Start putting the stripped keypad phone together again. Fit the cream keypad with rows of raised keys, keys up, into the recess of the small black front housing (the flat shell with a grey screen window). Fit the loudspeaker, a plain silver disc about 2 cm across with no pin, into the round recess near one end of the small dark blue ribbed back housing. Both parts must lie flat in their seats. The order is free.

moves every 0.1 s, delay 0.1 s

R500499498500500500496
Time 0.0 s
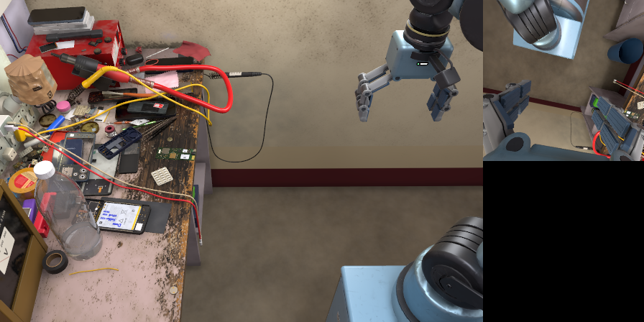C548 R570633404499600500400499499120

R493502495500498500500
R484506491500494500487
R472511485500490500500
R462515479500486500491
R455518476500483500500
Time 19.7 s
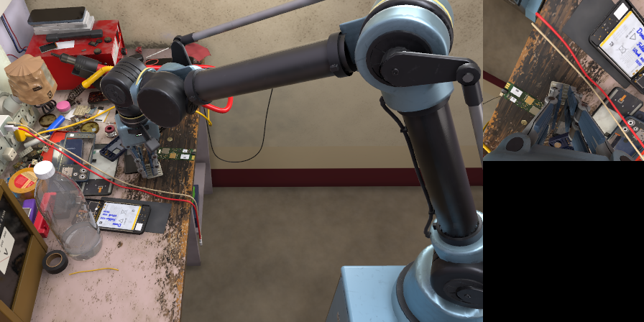C548 R440697427500600500406500467012

R500502499
R500503499
hold
hold
hold
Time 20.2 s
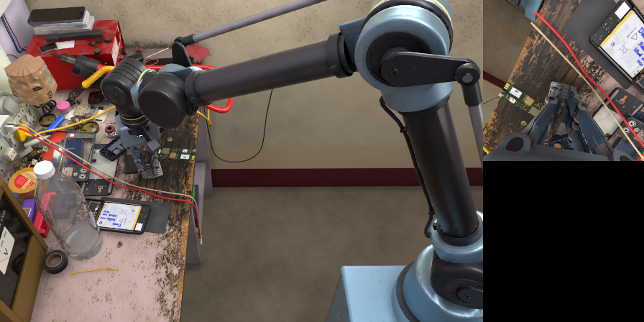C548 R440698427499600500406499467012

R500498499
R500494499
R503493500
R506495501
R508498501
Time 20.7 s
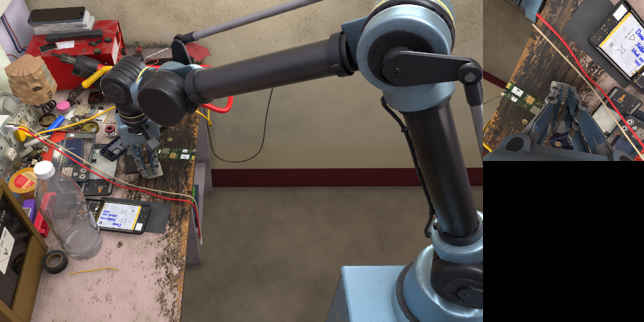C548 R441696427500600500406500467012

R507501501
R505504501
R502505500
R500505499
R500504499
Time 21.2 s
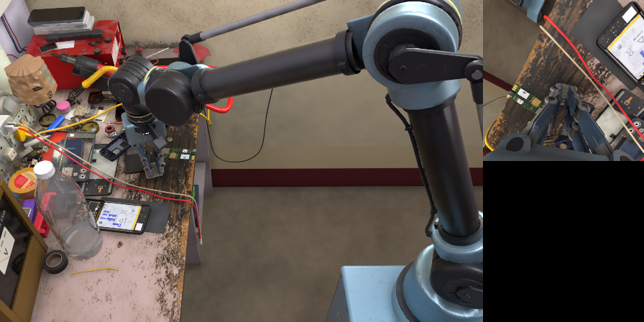C548 R443698428500600500406500467012

hold
R500501499
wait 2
R505501497
R511501495
R514501493
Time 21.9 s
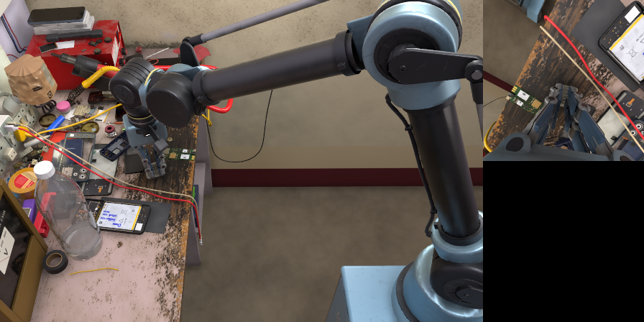C548 R445698427499600500406499467013

R515501493
R515501494
R514501494
R513501494
R512501494
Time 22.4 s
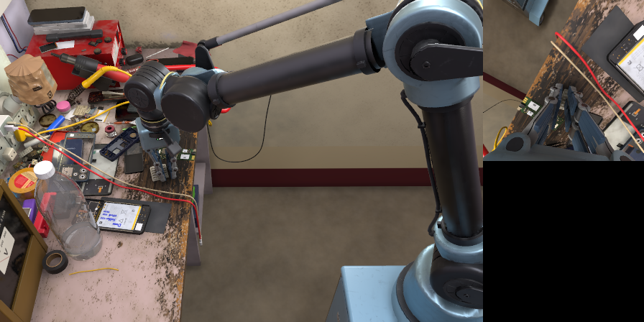C548 R452698424499600500406499467013

R508497496
R502493498500500499533
R494491501
R488491503
R485493504
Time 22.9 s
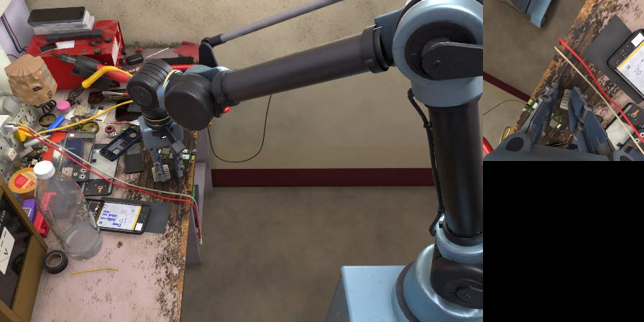C548 R452695424500600500406500467046

R485495503
R490498502
hold
hold
hold
R500503499501503500500
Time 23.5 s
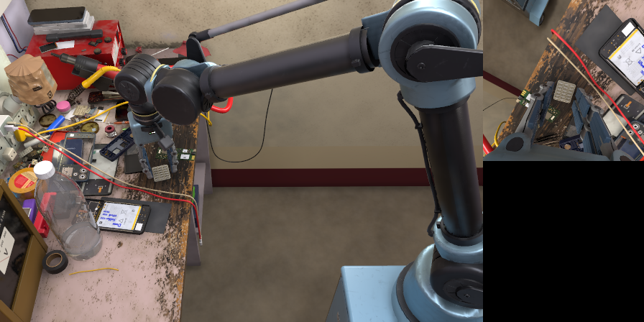C548 R448695425500600500406500467046

R499507499501505500500
R498508498500504500500
R499507499
R500507499
R500506499
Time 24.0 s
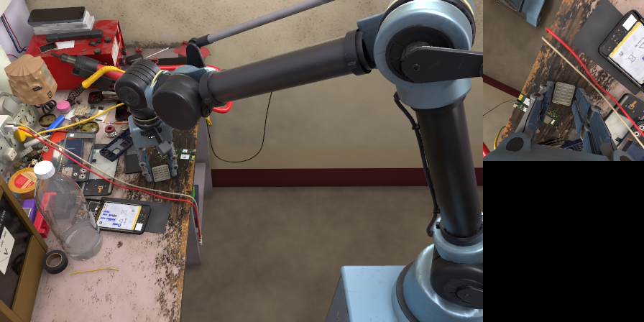C548 R447698425500600500404500472046

R500503499
hold
hold
R500503499500500500490
hold
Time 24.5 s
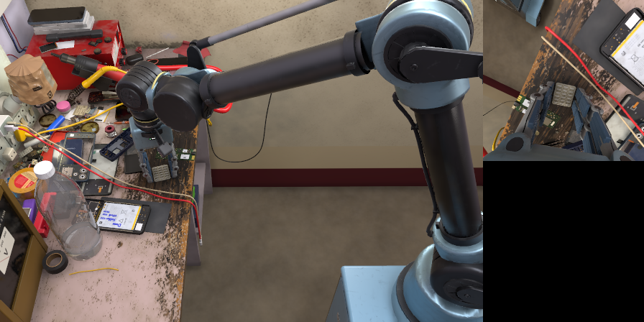C548 R447699425500600500404500472046

hold
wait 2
R499504499501500500496
hold
hold
R499494499
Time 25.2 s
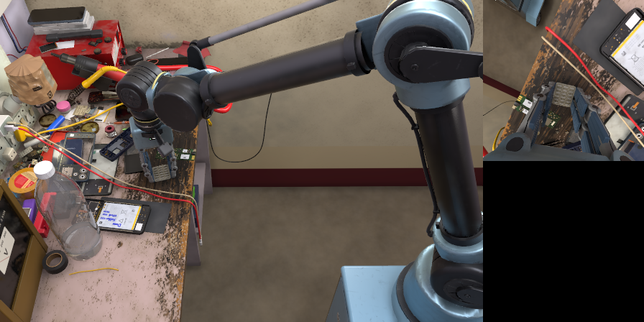C548 R448699425500600500404500472039

R497485500
R488479503500502500500
R477480507500504500500
R468487510500505500500
R464495512500506500500
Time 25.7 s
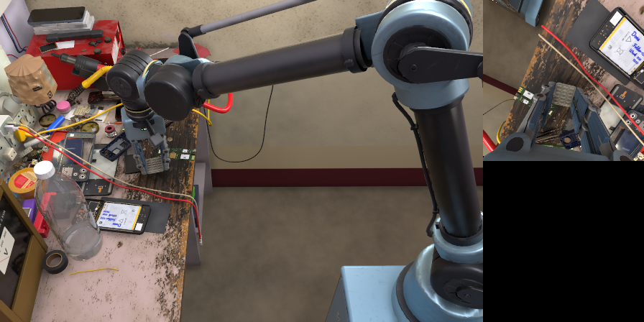C548 R443692427500600500403500474039

R470503510500505500500
R480508506500503501500
R491510503501502501500
R497509501
R499505499500500500500
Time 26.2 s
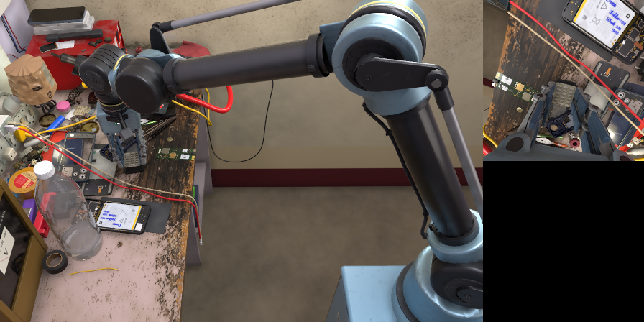C548 R430694432500600500402500482039

R500503499
R500501499
R500500499
hold
hold
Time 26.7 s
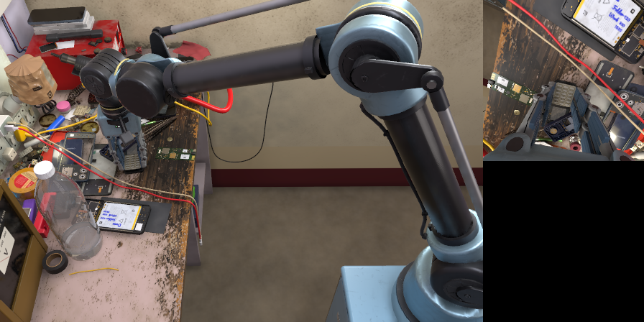C548 R429696432500600500402500482039

R500501500500499500500
R500502502
R500503501500499500500
R500502500
R500501499
hold
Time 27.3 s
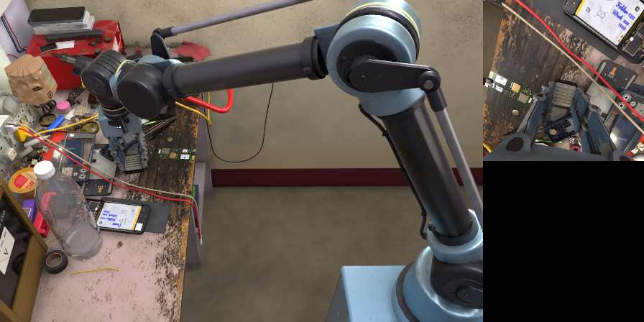C548 R429697432500600500402500480039

R500500499
hold
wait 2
R500499499500500500510
R500499499500500500504
hold
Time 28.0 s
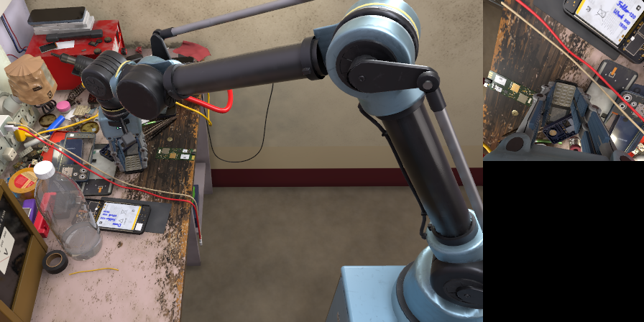C548 R429697432500600500402500480050

hold
hold
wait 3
R500491499
R501482499501500500521
R504472499
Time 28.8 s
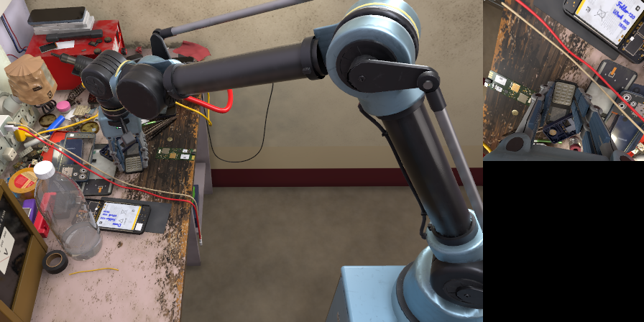C548 R429696432500600500402500480044

R507467499500500500540
R509465499500500500527
R509469499500500500517
R508476499
R505484499
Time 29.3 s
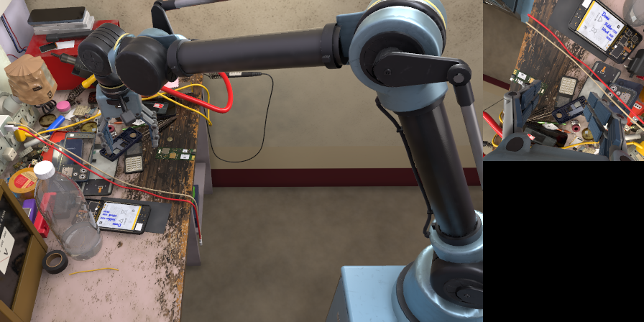C548 R433680432500600500402500480099

R502492499
R501497499
hold
R500499499
hold
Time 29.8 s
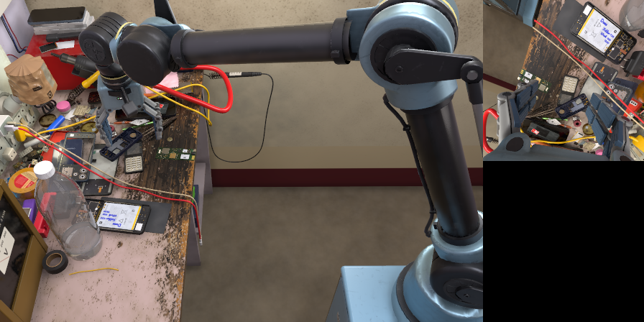C548 R435676432500600500402500480100

hold
hold
hold
hold
hold
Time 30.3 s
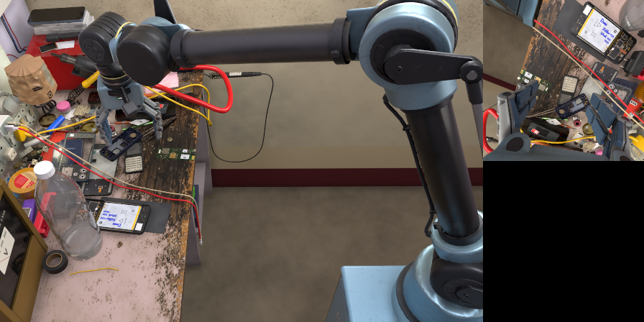C548 R434676432500600500402500480100

hold
hold
hold
hold
hold
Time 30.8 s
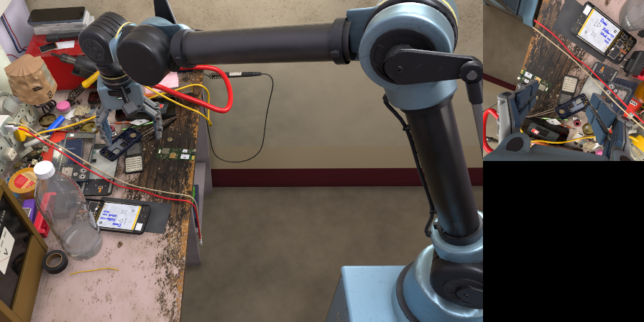C548 R434676432500600500402500480100

done
